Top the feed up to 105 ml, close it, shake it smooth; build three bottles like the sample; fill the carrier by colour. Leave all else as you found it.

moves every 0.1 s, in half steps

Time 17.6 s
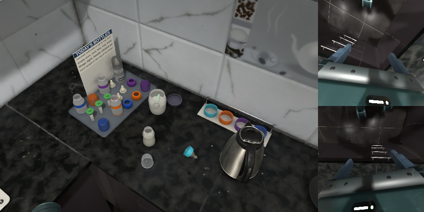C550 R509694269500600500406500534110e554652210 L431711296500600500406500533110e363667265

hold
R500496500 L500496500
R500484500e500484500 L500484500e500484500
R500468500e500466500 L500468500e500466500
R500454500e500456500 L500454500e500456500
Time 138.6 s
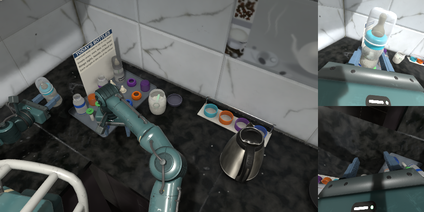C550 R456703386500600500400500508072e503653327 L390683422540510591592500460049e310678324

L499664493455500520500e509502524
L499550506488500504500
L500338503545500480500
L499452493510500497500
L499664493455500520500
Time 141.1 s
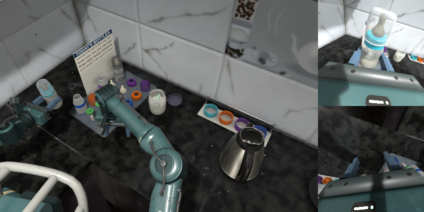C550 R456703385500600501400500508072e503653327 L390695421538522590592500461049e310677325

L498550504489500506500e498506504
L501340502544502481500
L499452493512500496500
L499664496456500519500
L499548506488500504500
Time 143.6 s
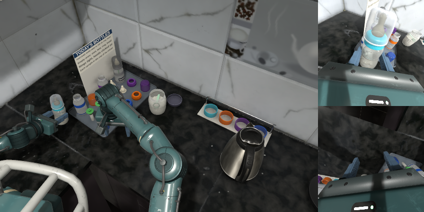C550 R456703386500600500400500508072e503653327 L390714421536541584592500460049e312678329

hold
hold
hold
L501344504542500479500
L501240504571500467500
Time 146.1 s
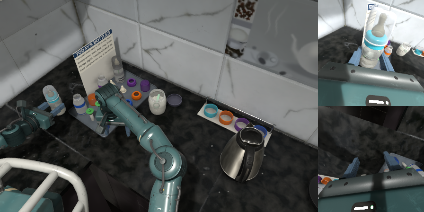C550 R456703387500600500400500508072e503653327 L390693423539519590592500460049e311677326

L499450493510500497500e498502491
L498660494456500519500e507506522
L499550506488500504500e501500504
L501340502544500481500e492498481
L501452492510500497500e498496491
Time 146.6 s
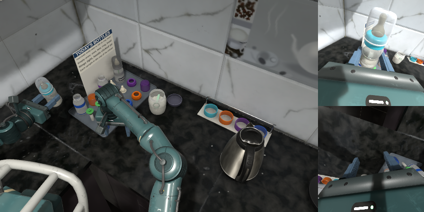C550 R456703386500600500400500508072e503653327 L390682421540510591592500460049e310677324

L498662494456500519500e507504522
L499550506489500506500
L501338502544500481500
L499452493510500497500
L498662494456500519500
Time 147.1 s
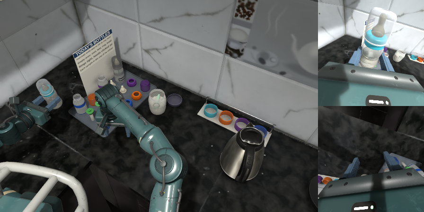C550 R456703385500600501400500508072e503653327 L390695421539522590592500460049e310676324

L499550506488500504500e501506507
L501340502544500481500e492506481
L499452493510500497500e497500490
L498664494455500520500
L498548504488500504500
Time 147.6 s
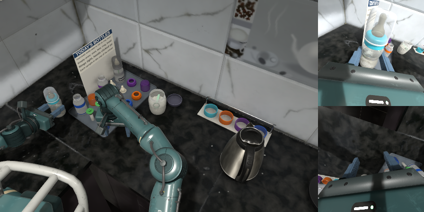C550 R456703386500600500400500508072e503653327 L390705422538531587592500460049e311677326

L501338502544500481500
L501452492510500497500
L501662494456500519500
Re500498500 L499550506490500503500e501508504
L498340501544500481500e493506478
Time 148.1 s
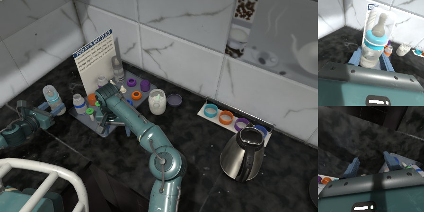C550 R456703387500600500400500508072e503653327 L390693423539519590592499461049e311677326

L498450491510500497500e497500490
L501664494455500520500
L499550506489500506500
L501340502544500481500
L499450493510500497500
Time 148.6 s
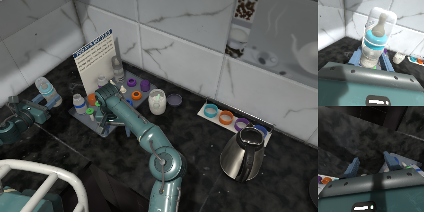C550 R456703386500600500400500508072e503652327 L390682421539510591592500461049e310676324

L498662494456500519500
L499550506490500503500e499508506
L501340502544502481500e495506481
L499450493510500497500e498498491
L498688494447500524500e511504530
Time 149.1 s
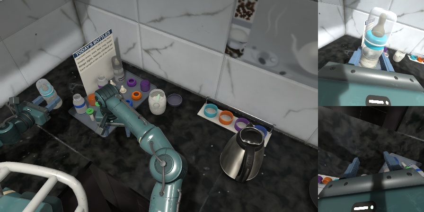C550 R456702385500600501400500508072e503652327 L390695421539523589592500460049e310677324

L497704500447500524500
L499582496477502510500
L499508493
L500498497
L501476502508500497500
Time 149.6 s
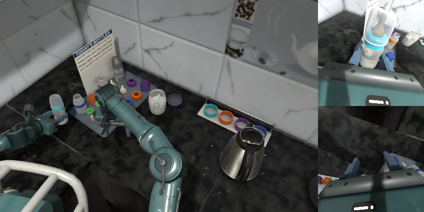C550 R456703386500600500400500508072e503652327 L390714421537540584592500460049e312678329

L502346506544500481500
L502254503566500471500
L500442497513500494500
L499662498456500519500e507508525
L498548504490500503500e502508506
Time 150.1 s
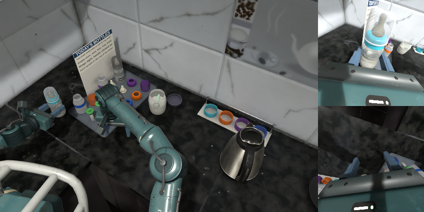C550 R456703386500600500400500508072e503652327 L390705422538531587592500460049e311677326

L500338500544500481500e494500479
L499454493510500497500e495500491
L501664494455500520500
L499548506490500503500
L500340500544500481500
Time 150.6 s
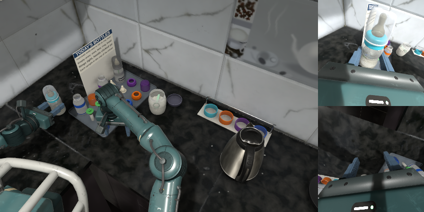C550 R456703386500600500400500508072e503652327 L390693423539519590592500460049e311677326

L499452493510500497500
L501662494455500520500
L499550506488500504500e501508507
L500338500544500481500
L498450491512500496500
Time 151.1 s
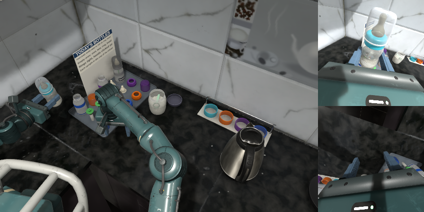C550 R456703386500600500400500508072e503652327 L390682421540510591592500460049e310677324

L499664496456500519500
L499550506489500506500
L501338502544500481500e492502481
L501452492510500497500e498500491
L499664496455500520500e506506523
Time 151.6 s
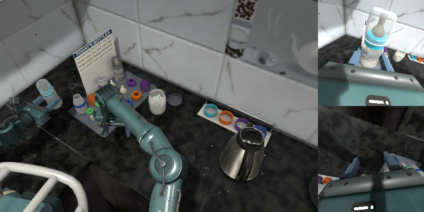C550 R456703385500600501400500508072e503652327 L390695421539522589592500460049e310676324

L499550506488500504500
L500338500544500481500
L498452491510500497500
L499662496456500519500
L499550506490500503500e501508507
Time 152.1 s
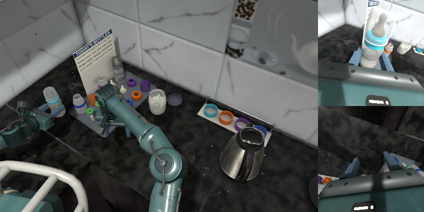C550 R456703386500600500400500508072e503652327 L390705422538531587592500460049e311676326

L501340502544500481500
L499452493510500497500
L499664493455500520500
L499550506488500504500
L501338502544500481500e492502481
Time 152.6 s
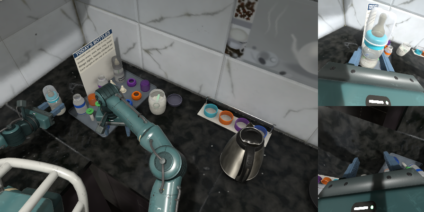C550 R456703387500600500400500508072e503652327 L390693423539519590592500460049e311676326

L499452493510500497500e497500490
L498662494456500519500e507504522
L499550506489500506500e502500506
L501338502544500481500e491500479
L501452492510500497500e498496491
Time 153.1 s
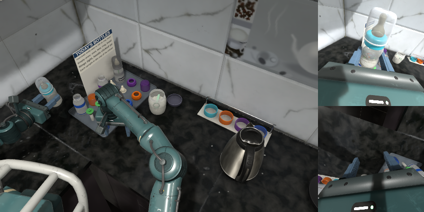C550 R456703386500600500400500508072e503652327 L390682422539510591592500460049e310677324

L498662494456500519500e507504522
L498550504488500504500
L501338502544500481500
L499452493510500497500
L499662496456500519500
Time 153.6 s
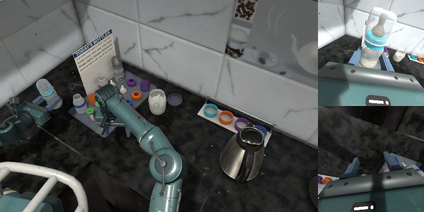C550 R456703385500600501400500508072e503652327 L390695421539522589592500460049e310676324

L499550506490500503500e499506506
L500338500544500481500e493504478
L498450491510500497500e497500490
L499664496455500520500
L499550506489500506500
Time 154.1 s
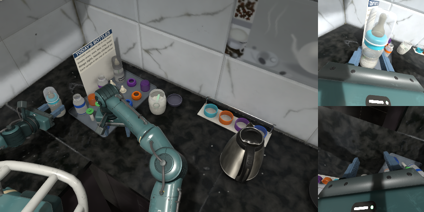C550 R456703386500600500400500508072e503652327 L390705422538531587592499461049e311677326

L501340502544500481500
L501452492510500497500
L499662493456500519500
L499548506490500503500e499508506
L500338503544500481500
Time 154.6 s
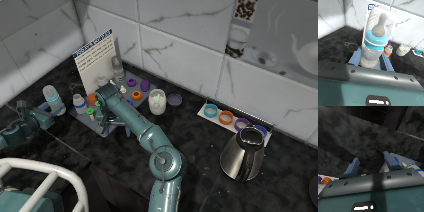C550 R456703387500600500400500508072e503652327 L390693423539519590592499461049e311677326

L499450493510500497500
L499688493447500524500
L497704500447500524500
L499584496477502510500
hold
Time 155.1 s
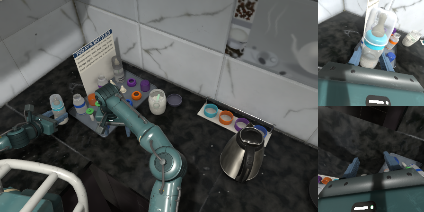C550 R456703386500600500400500508072e503652327 L390714421537540584592500460049e312677329

hold
hold
hold
L500500500
hold
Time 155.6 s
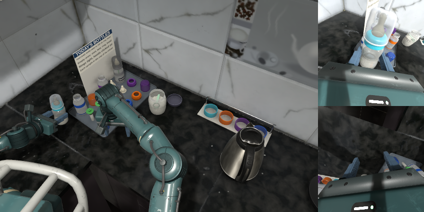C550 R456703386500600500400500508072e503652327 L390714421536541584592500460049e312677329

hold
hold
L500476500
L500456500
L500450500
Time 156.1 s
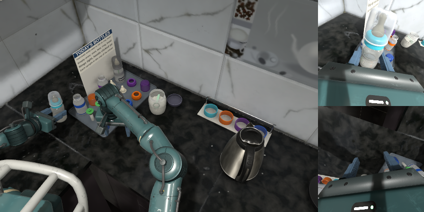C550 R456703386500600500400500508072e503652327 L390708421536541584592500460049e312676328

L500458500
L500476500
L500492500
hold
hold
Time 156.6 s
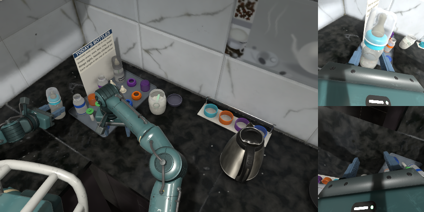C550 R456703386500600500400500508072e503652327 L390704421536541584592500460049e312676328

B500498495
B501491481
B502484463
B503478451
B503477449
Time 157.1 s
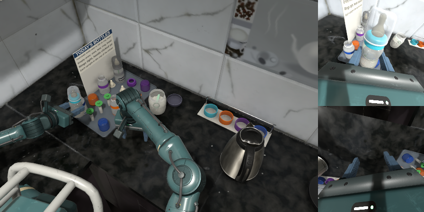C550 R477703380500600500402500520072e514652318 L415704423546541579587500450049e324676337

B502481457
B501490474
B502499487
B507509482
B514517466
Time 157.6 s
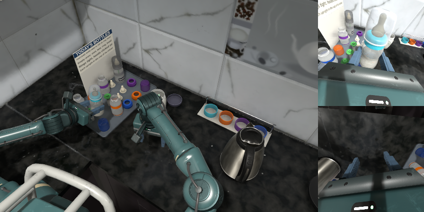C550 R490703377500600501404500529072e523652310 L433704425554540574581500441049e336676348

B519522452
B519522450
B516517459
B509509476
hold
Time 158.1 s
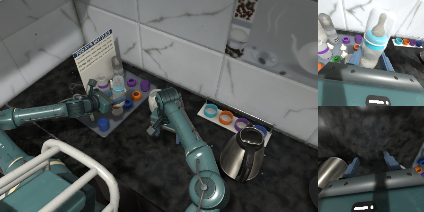C550 R504703381500600500409500542072e527652309 L454704437563541566572500431049e348676376

hold
hold
hold
hold
hold
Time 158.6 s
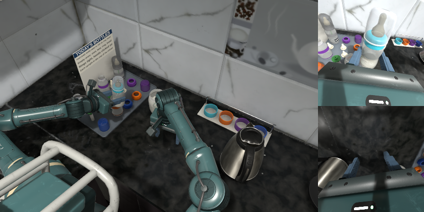C550 R503703380500600500409500542072e527652309 L453704436563541566572500431049e348676375

L503500498
L525506490502506499500
L555514479500514497500
L585524469502524496500
L605528458503532495500
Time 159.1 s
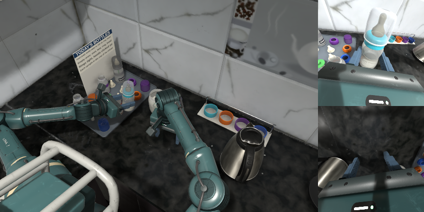C550 R503703380500600500409500542072e527652309 L467708431572539558563499422049e353679381

L617530451504540492500
L621530450503546490500
L620530449504550489500
L619530447504550489500
L619530447505548491500
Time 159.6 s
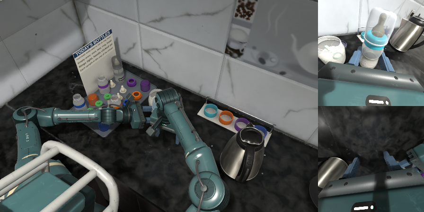C550 R503703380500600500409500542072e527652309 L499717417593530522524498403049e372691394

L620530449504542492500
L618530453502530493500
L616530457502520496500
L615532458503510498500
L614530461502504499500
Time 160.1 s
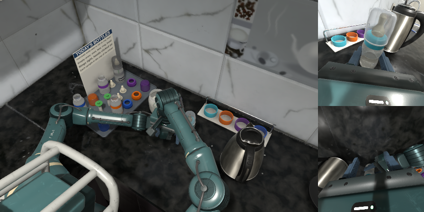C550 R503703380500600500409500542072e527652309 L531726405597526502502500400049e401695401

L604532464
L593528470
L571534477
L547542486
L522546495
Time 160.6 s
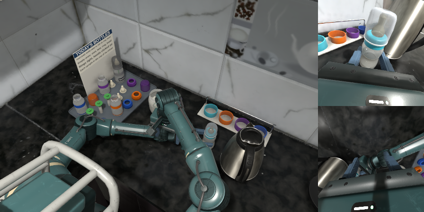C550 R503703380500600500409500542072e527652309 L551736398596526502502500400049e423707397

L507544499500498500531
L500526503
hold
hold
hold
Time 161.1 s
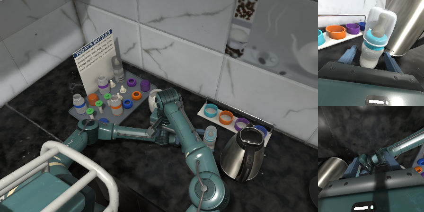C550 R503703380500600500409500542072e527652309 L551740398597526503503500400080e424711394

hold
L500500500
hold
hold
L479494499
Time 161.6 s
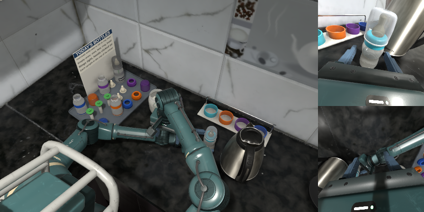C550 R503703380500600500409500542072e527652309 L551740398597526503503500400080e424711395

L455488498
L442484500
L440486499500500500472
L440484499497500502500
L433484502494498505500e435486508
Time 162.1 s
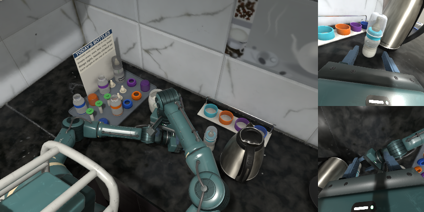C550 R503703380500600500409500542072e527652309 L535736398596527503503499400064e409710397

L417482517487494510500
L398484532481488518500
L388482545475484523500
L383484549470480526500
L381484553468474530500e413424490
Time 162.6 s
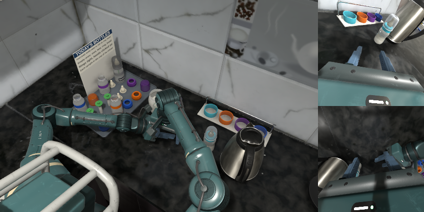C550 R503703380500600500409500542072e527652309 L506731408588546509520480404052e386694399

L380484551465470533500e417444479
L379484550463466534500
L377484551466462534500
L377484554467458536500
L377484554469454535500
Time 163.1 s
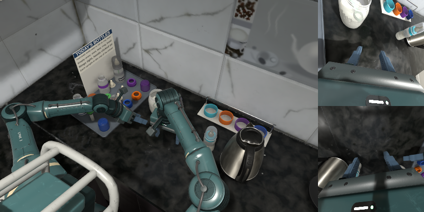C550 R503703380500600500409500542072e527652309 L473727421565574517559465427052e367683392

L375482555470450534500
L374482554475448533500
L373482555478448533500
L374480554482448532500
L374478554488448530500
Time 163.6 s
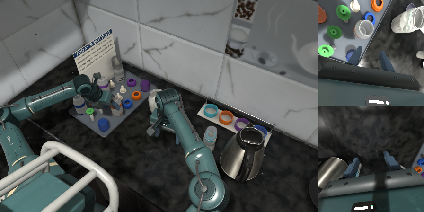C550 R503703380500600500409500542072e527652309 L439722435531592523592476470052e358680386

L373478555490448529500
L373478555493452526500
L377476554496456524500
L386476549500462520500
L397478543502468516500
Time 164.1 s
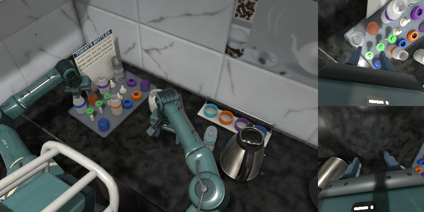C550 R503703380500600500409500542072e527652309 L407716448502597525599496509052e354679383

L419484533501478512500
L447490524501486507500
L474496513
hold
L498500501
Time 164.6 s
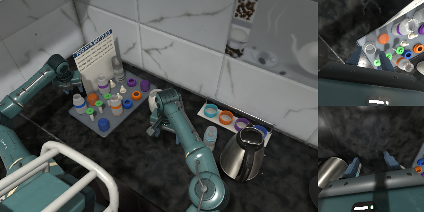C550 R503703380500600500409500542072e527652309 L397714452495597525598500518052e353679382

hold
hold
L502524496
L503548495
L502554499
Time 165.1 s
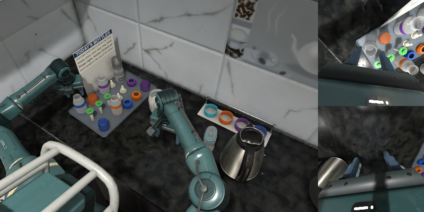C550 R503703380500600500409500542072e527652309 L398720451495597526598500518052e352679381

L500544503
L500524503
hold
L500500500
L500500500500500500493
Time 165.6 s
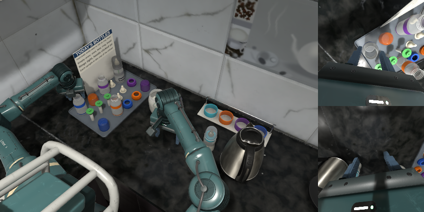C550 R503703380500600500409500542072e527652309 L398725452495597526598500518052e352679380

hold
L500500500500500500493
hold
L500500500500500500493
hold
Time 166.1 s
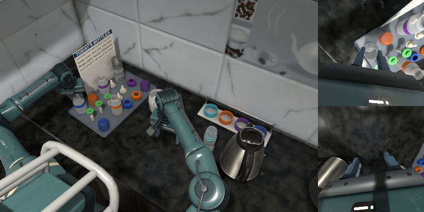C550 R503703380500600500409500542072e527652309 L398725452495597526598500518034e352679380

L500500500500500500493
hold
hold
hold
R491512502506514508508 L500476500500502500500
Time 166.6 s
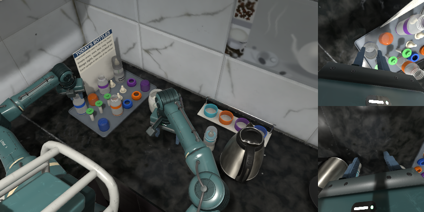C550 R503703380500600501410500543072e527652309 L398725452495597525598500518033e352679380

R484526505512528516500 L502446499500506500500
R479534506517542525500 L511416491500514500500
R478534507519550531500 L523402484500522500500
R477532506519554536500e554522468 L544410468500530500500
R478528507515554539500e548520467 L562432453500536500500
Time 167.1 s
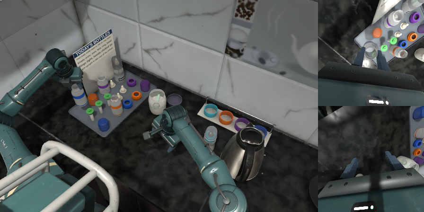C550 R497712382478595521440470574080e538658303 L405703447501597526600500499033e355678383

R478526507512554541500 L581464441501540502500
R478526507510552545500 L592492433498544501500
R481524508507550548500 L597514429498546501500
R481522508504548550500e523526484 L597526429500548500500e514494512
R479520506502546552500e532538470 L598532428499550498500
